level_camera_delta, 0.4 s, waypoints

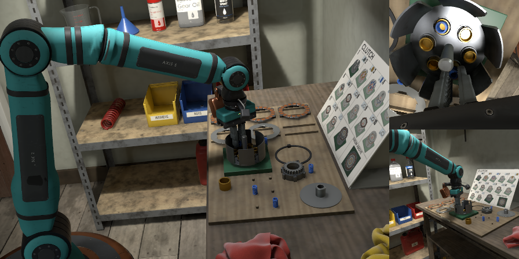R 41 724 1213, 0 100 0, -88 0 -48, 13. Camera 793, -6 48 88, 99 13 0

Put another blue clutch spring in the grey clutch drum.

R501486500500501499515
